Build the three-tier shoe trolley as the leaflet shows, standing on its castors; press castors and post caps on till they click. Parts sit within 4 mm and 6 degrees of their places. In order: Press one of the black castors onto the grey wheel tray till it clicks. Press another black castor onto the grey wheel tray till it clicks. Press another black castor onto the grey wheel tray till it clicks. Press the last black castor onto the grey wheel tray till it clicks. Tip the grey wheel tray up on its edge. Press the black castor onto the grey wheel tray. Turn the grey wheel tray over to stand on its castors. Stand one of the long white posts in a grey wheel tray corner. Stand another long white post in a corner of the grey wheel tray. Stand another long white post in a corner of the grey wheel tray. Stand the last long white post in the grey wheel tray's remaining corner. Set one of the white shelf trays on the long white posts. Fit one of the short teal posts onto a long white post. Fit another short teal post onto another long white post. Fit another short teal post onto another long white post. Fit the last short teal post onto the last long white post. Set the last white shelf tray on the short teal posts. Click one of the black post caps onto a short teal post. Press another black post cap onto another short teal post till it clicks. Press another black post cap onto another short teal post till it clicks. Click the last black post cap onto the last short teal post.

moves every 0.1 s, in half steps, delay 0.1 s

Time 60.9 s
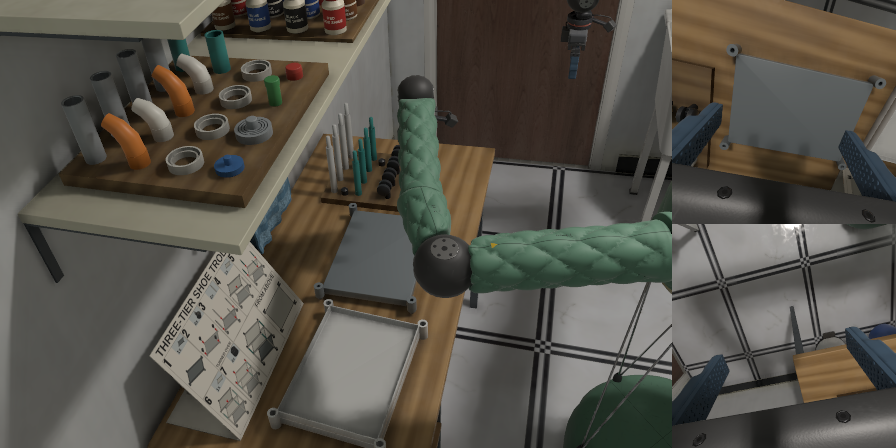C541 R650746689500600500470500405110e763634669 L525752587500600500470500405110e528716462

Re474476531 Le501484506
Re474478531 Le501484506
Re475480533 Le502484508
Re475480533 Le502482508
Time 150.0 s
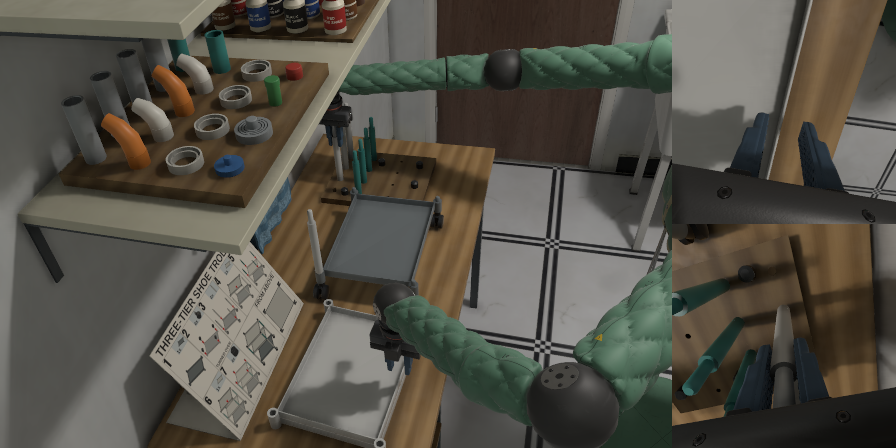C541 R470786676500600501406500533020e596723656 L503806473501600500593499463030e561697373

R505480501
R504462500
R504446495500498500500
R505438481500494500500
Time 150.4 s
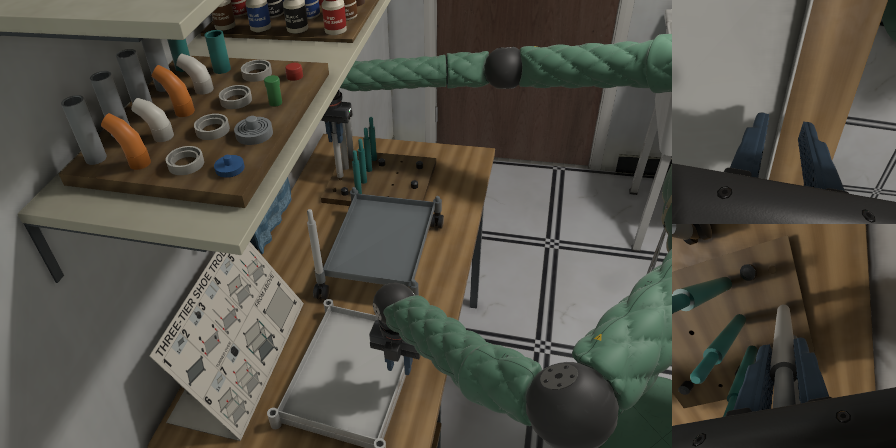C541 R470782676500600501406500533020e597722657 L503806473501600500593499463030e561697373

R507438461498486501500
R511448436498476501500e488490491
R514456413499470498500e490494487
R517462398499464498500e486498485
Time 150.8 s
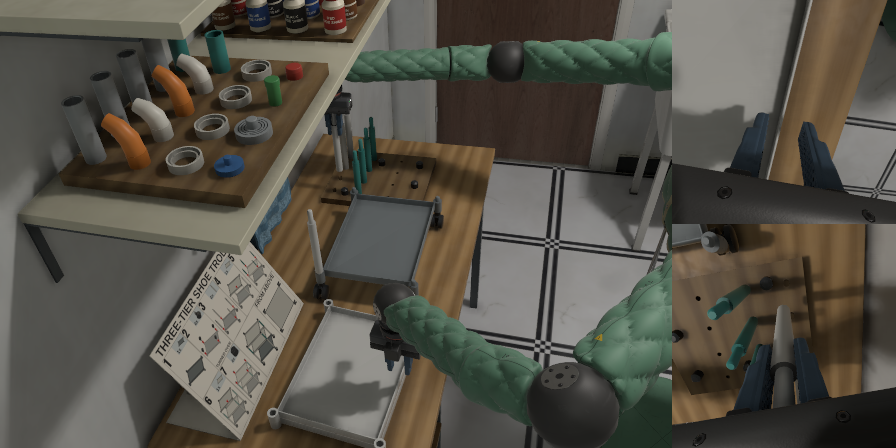C541 R471770666500600500402500521020e599719661 L503806473501600500593499463030e561697373

R516464389499460498500e485504479
R518466388498460501500e481504479
R520468387498460501500e481506476
R525474388499460498500e480504474
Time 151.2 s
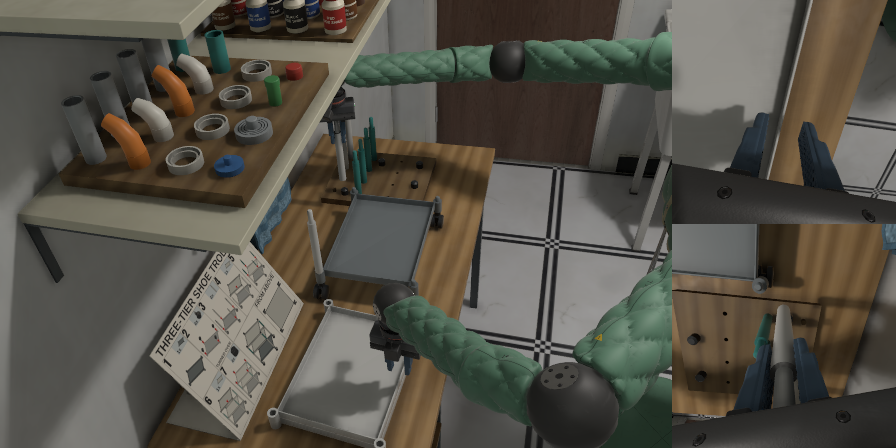C541 R474763643500600501400500494020e600720662 L503806473501600500593499463030e561697373

R531480390499458498500e480506474
R536486391499460498500e487510478
R543492391498460501500e489516481
R547496389500460500500e487518478
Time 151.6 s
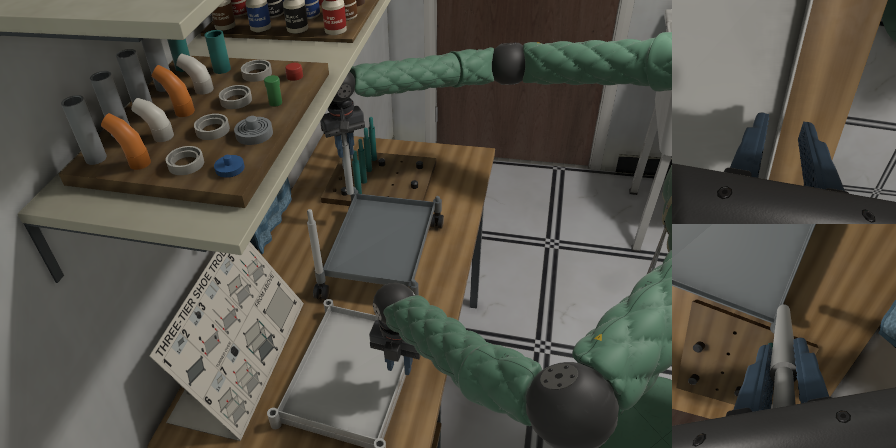C541 R480760621500600501406500465020e600721662 L503806473501600500593499463030e561697374

R550496392499458498500e486516476
R550498392499458498500e482512473
R549498390499460498500
R549498390499460498500
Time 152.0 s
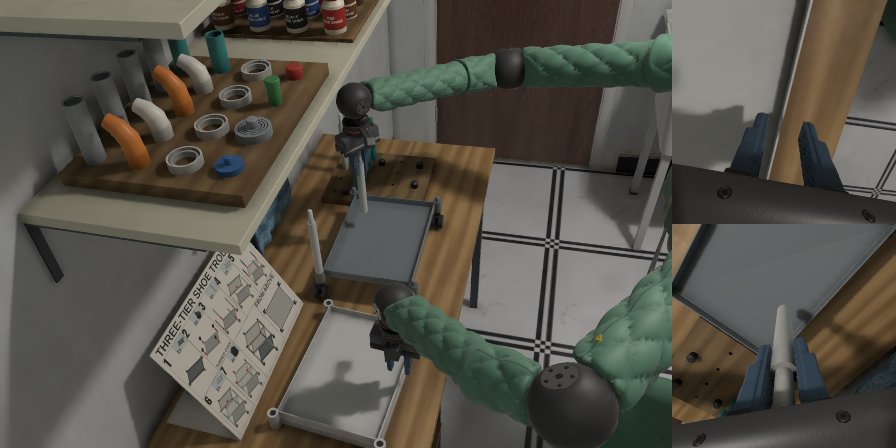C541 R490760598500600501420500439020e600724660 L503806473501600500593499463030e561697374

R550498392497460499500
R550498395498460501500
R549498393500460500500
R549496393500460500500e469504455
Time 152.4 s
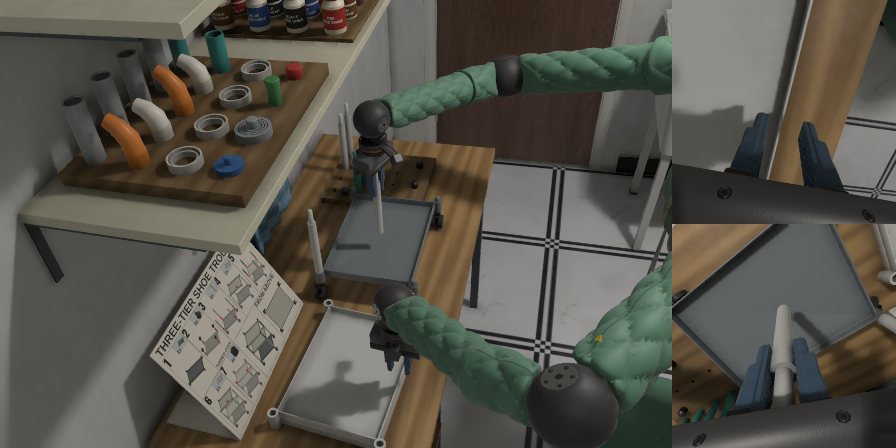C541 R499760575499600500441500419020e597727655 L503806473501600500593499463030e561697374

R547496394499460498500e468502454
R548496396499460498500e468504449
R550498395499460498500e468508445
R546496404500464500500e468498449
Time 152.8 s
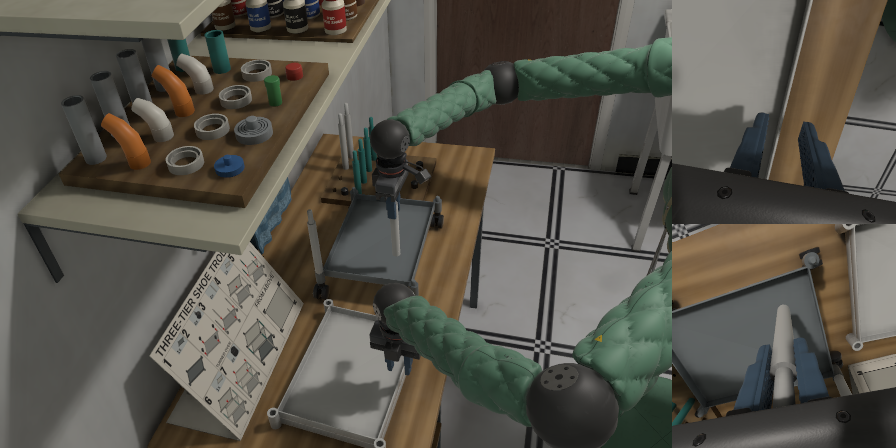C541 R509760553500600500467500406020e592727647 L503806473501600500593499463030e561697374

R538496415500468500500e468472461
R529496439498476501500e474468471
R521496460498484501500e481482476
R512498484e490500483
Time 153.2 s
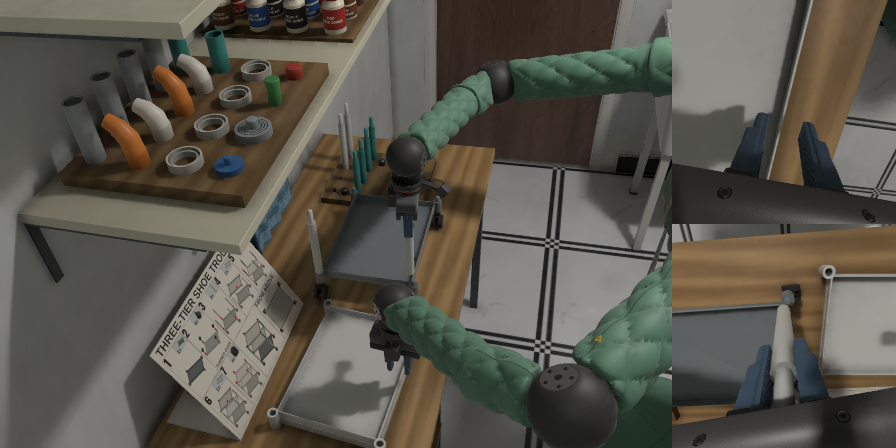C541 R516760537500600501487501401020e586723641 L503806473501600500593499463030e561697374

hold
hold
hold
hold
R504502500
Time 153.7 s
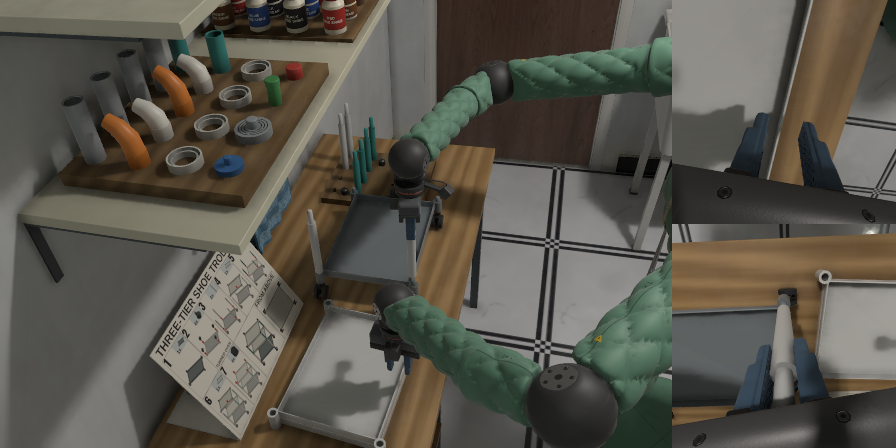C541 R516760535500600500489500401020e585722640 L503806473501600500593499463030e561697374

R504508500
R505516501
R505522501
R505522501
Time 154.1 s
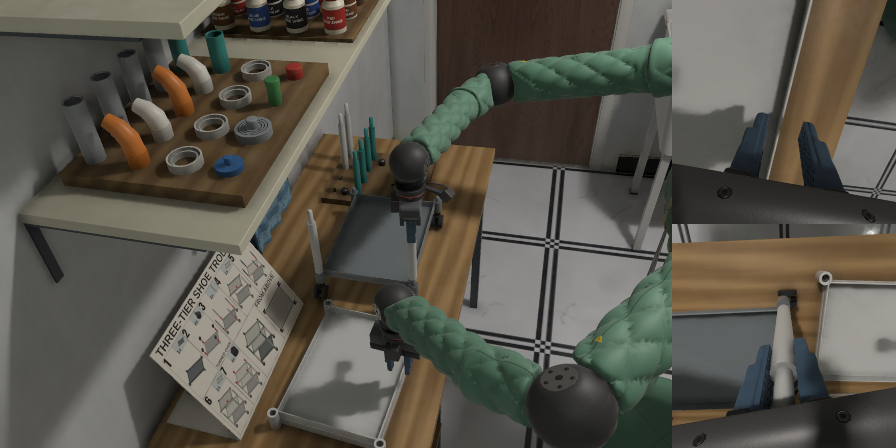C541 R517763535500600500489500401020e586723640 L503806473501600500593499463030e561697374

R503520501
R501516502
R503516501
R503512501
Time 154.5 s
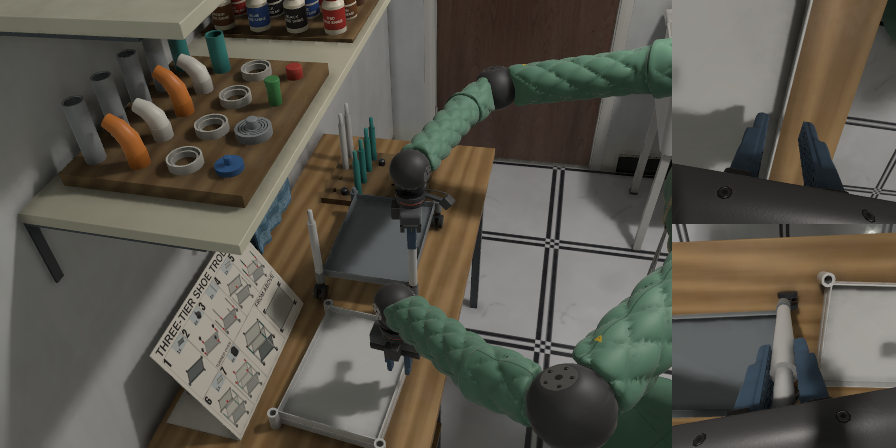C541 R517768535500600500489500401020e587726640 L503806473501600500593499463030e561697374

R503508501
hold
hold
R501498502
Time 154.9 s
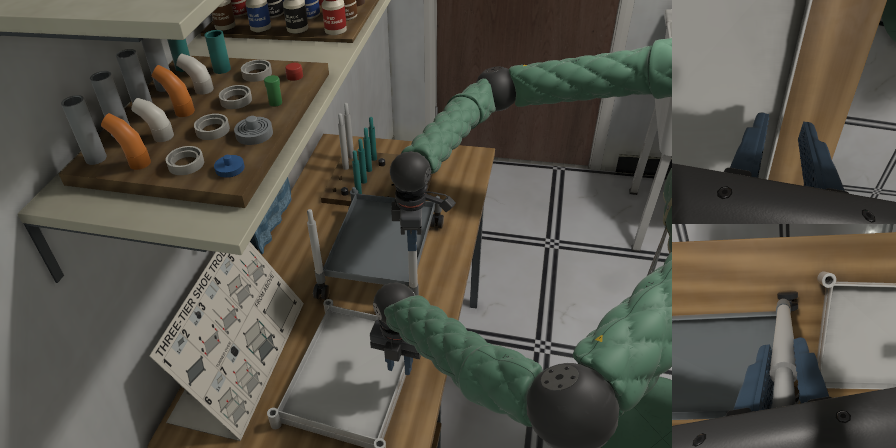C541 R517769535500600500489500401020e587727640 L503806473501600500593499463030e561697374

hold
hold
hold
R504496502
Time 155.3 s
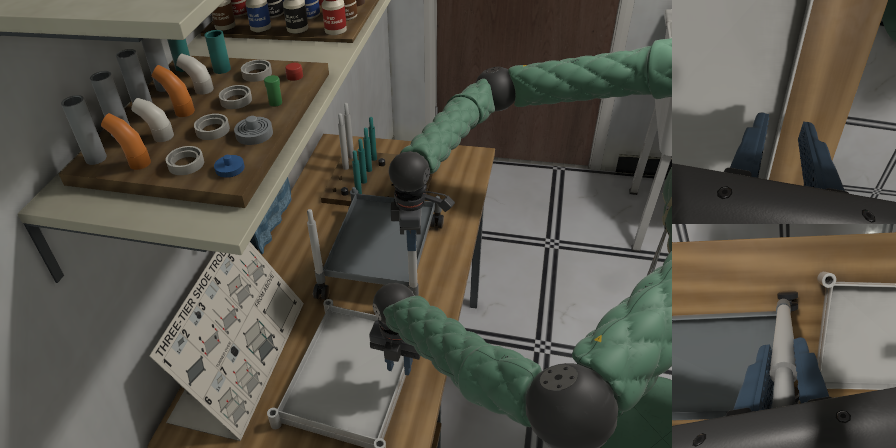C541 R517769535500600500489500401020e587727640 L503806473501600500593499463030e561697374

R504496502500500500500
hold
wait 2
R503496501500500500520
hold
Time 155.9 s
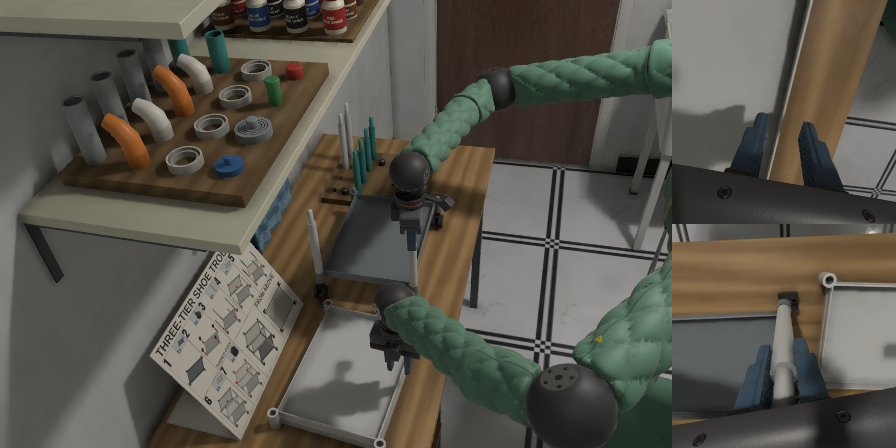C541 R517769535500600500489500401020e587727640 L503806473501600500593499463030e561697374

hold
hold
hold
hold
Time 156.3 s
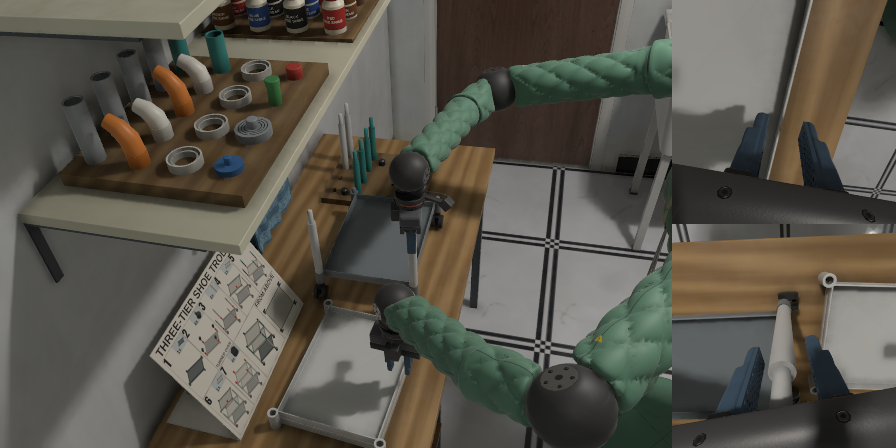C541 R517769535500600500489500401040e587727640 L503806473501600500593499463030e561697374

R503494501
R503490501
R503472501
R503448501
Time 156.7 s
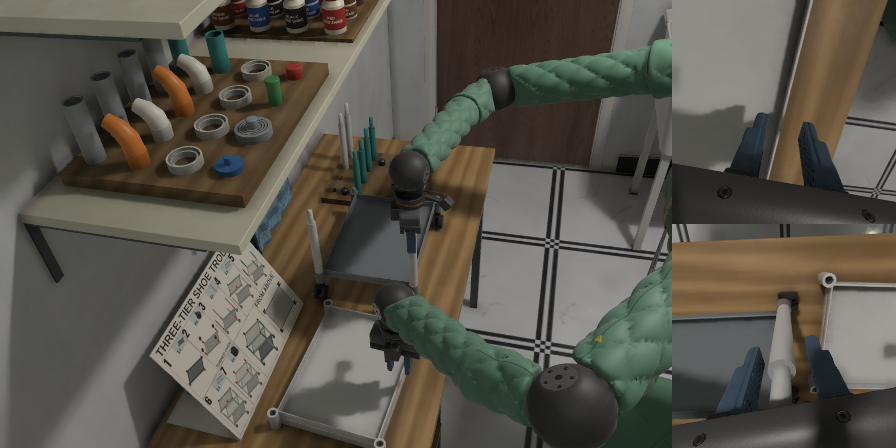C541 R517768535500600500489500401040e587727639 L503806473501600500593499463030e561697374

R504424502
R503412505500498500500e484452496
R500412516500494500500e485420511
R492416535500490500500e493420520
